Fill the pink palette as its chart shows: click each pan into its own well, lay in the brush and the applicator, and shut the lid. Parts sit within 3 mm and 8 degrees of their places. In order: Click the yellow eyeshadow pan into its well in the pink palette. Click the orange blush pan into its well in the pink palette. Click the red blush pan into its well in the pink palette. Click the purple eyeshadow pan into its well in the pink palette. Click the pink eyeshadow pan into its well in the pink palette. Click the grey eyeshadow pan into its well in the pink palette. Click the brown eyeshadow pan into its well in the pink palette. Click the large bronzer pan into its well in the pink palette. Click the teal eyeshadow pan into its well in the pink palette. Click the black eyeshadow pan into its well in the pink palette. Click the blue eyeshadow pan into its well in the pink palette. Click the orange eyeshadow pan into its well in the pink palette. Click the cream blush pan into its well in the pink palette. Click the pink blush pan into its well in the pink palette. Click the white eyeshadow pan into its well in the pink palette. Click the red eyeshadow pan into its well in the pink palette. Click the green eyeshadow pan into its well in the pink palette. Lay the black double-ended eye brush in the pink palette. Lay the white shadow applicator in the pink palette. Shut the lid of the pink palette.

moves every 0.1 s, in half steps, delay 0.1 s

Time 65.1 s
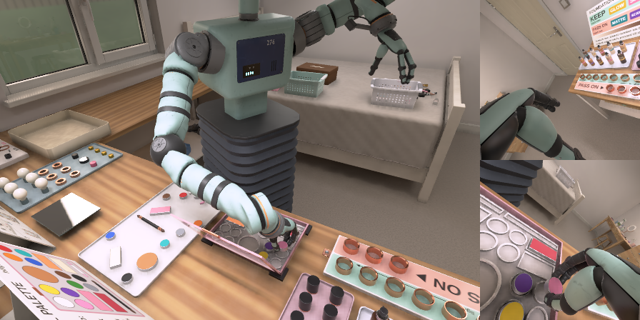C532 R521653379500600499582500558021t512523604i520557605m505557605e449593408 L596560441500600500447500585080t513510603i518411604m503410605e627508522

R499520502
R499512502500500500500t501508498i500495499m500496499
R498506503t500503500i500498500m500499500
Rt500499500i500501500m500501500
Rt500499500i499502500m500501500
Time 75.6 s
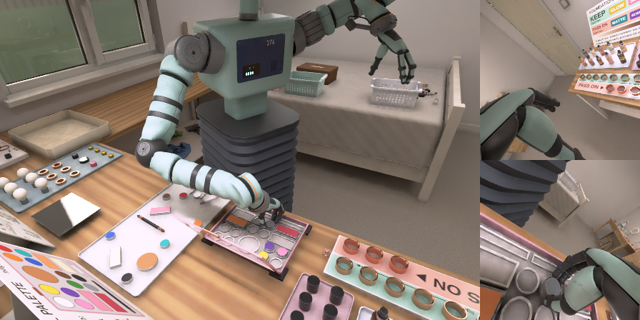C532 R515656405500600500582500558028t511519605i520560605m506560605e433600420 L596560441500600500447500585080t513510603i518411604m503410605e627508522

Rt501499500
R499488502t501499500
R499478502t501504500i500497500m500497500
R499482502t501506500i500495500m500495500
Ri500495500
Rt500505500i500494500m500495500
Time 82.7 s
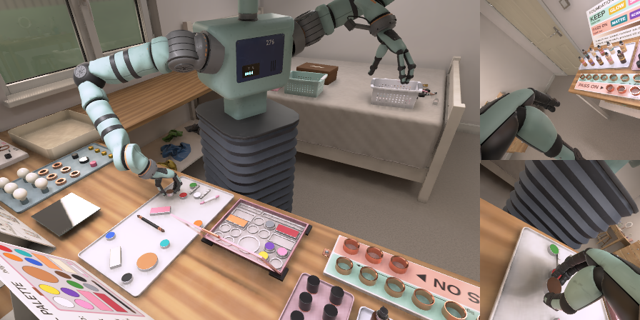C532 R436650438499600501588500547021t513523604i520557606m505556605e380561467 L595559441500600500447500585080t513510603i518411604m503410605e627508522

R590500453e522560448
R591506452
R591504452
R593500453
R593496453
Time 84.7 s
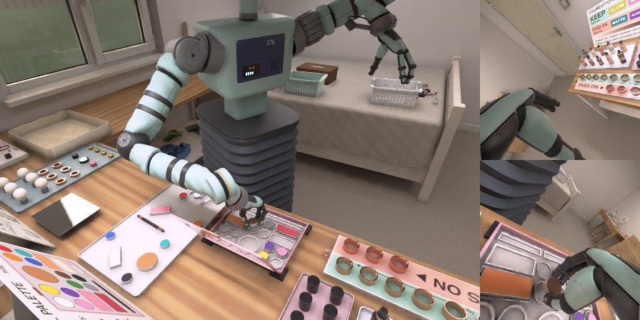C532 R502652402500600500588500547021t513523604i520557606m505556605e420596424 L596560441500600500447500585080t513510603i518411604m503410605e627508522

R500522500
R500520500498500499500
R501514503t501509498i499495499m500496499
Rt500503500i500498500m500499500
Rt500499500i500501500m500501500
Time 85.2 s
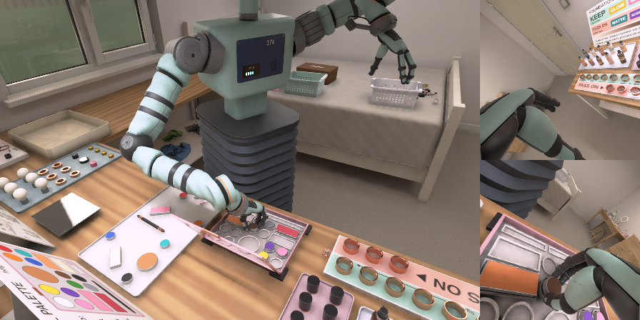C532 R502657402500600500588500547022t513522604i520557606m505556605e421598425 L596560440500600500448500585080t513510603i518411604m503410605e627508522

Rt500499500i500501500m500501500
Rt500498500i500502500m500502500
Rt500498500i500503500m500503500
hold
Rm500501500
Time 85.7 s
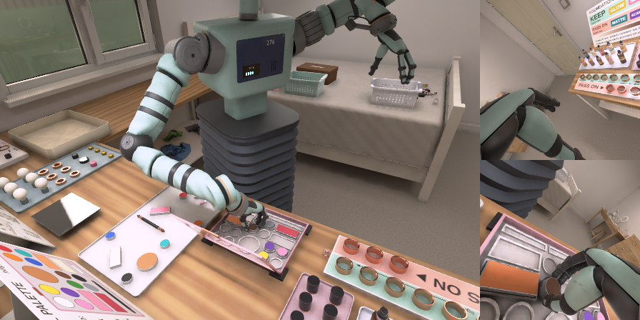C532 R502657402500600500589500547028t512519605i520561606m505560605e421598425 L596560440500600500447500585080t513510603i518411604m503410605e627508522

R499496502
R499488502
R499478502t500504500i500495500m500497500
Rt500506500i500493500m500495500
Rm500495500
Rt500505500i500495499m500495500
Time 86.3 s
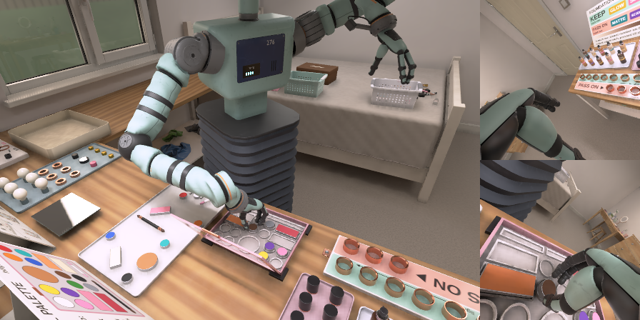C532 R502654402500600500589500546021t513523605i520556606m505557605e421597424 L596560441500600500447500585080t513510603i518411604m503410605e627508522

R499496502t500503499i499497499m500499499
Rt501507498i499495499m500497499
Rt500501500i500499500m500499500
R499502502t500504499i500498500m500497500
R498506503t500507498i500497499m500496499
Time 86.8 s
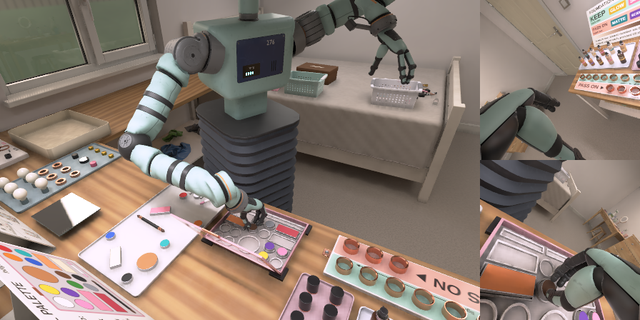C532 R502654402500600500589500547011t513528604i520551605m505553605e421597424 L596560440500600500448500585080t513510603i518411604m503410605e627508522

R498508503t500498500i500501500m500500501
R499508502t500496501
Rm500502501
R499504502t500494502i501504501m500503501
Rt500494502
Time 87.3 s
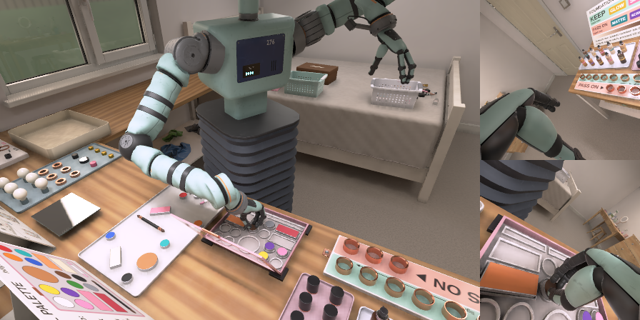C532 R501656402500600500589500547007t513530603i519549604m505550604e421597425 L596560441500600500447500585080t513510603i518411604m503410605e627508522

Rt499493502i501505502m500504501
R497502501t499489502i501508502m500507501
R490492501t499482502i501515501m500513501
R481478500t500481500i501523500m500520500
R468462498500502500500t500484499i499521499m500518499
R453454498t500485499i499516499m500516499
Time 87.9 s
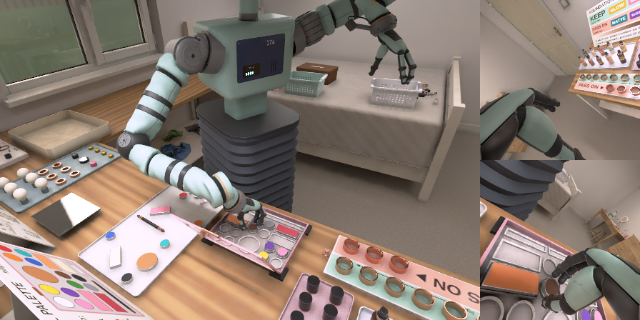C532 R499653402500600500589500546041t512513605i521567606m505566605e417594425 L596560440500600500448500585080t513510603i518411604m503410605e627508522

R432460499500502500500t500489500i499509500m500510500
R415468495500504500500e440464526
R407480492502504501500
R405490488502504501500
R406494484
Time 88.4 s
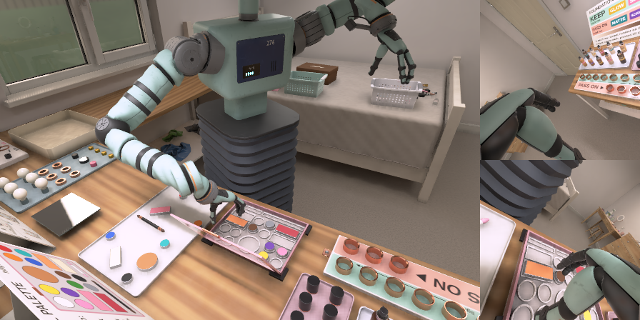C532 R478644400500600500590500543067t512500605i520579605m505579605e401584432 L596560441500600500448500585080t513510603i518411604m503410605e627508522

R408498481500502500500
R409502474500504500500
R411504468
R415506462499504502500
R417510455
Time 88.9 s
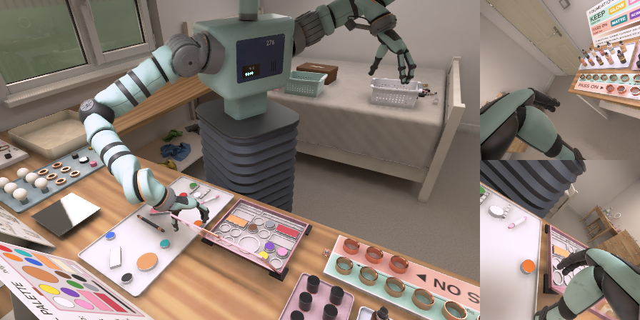C532 R452645393501600500591499541067t512499605i520579605m505579605e393575436 L596560440500600500448500585080t513510603i518411604m503410605e627508522

R422510447499504502500e508500488
R429510444501506503500
R442510450501506503500
R455508459499506502500
R469504470
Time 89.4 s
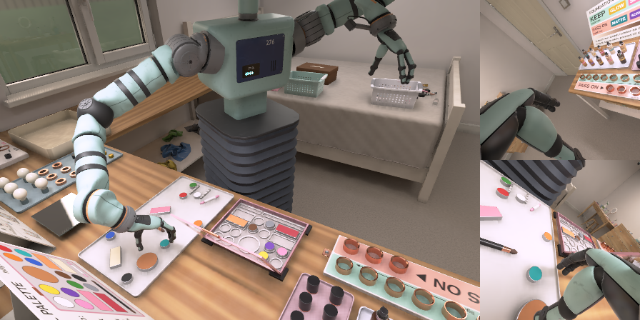C532 R433649379501600501593499536067t512499605i520579605m505579605e397575431 L595560440500600500448500585080t513510603i518411604m503410605e627508522

R480502480
R491500492
hold
hold
R499496502
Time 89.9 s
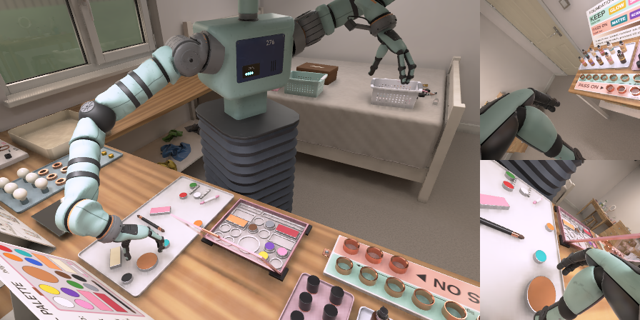C532 R429650375501600500594499535067t512499605i520579605m505579605e398576429 L595560440500600500447500585080t513510603i518411604m503410605e627508522

hold
R501500503
R502518501
R503534499499502502500
R503532499
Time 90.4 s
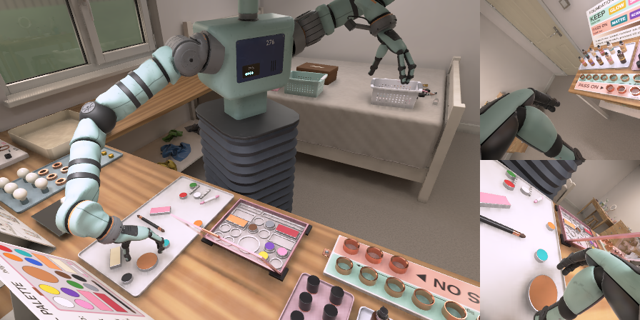C532 R429653375500600500594500535067t512499605i520579605m505579605e400578428 L595560440500600500447500585080t513510603i518411604m503410605e627508522

R502524501
R502510501
hold
hold
Rt500501500i500497500m500497500
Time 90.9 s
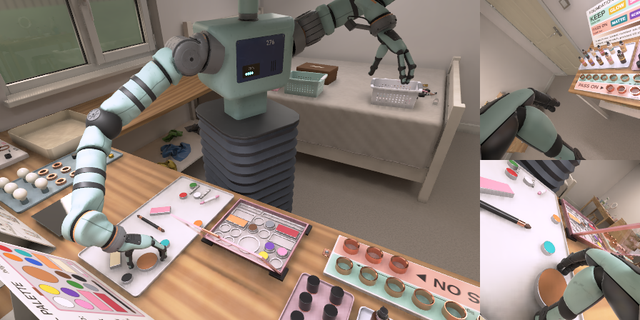C532 R429658375500600500594500534067t512499605i520579605m505579605e402580427 L595560440500600500448500585080t513510603i518411604m503410605e627508522

Rt500507500i500492500m500492500
Rt500510500i500488500m500488500
Rt500510500m500493500
Rt500503500i500495500m500495500
Ri500499500m500499500
Rt501506500i500498500m500497500
Rt501512500i500495500m500496499
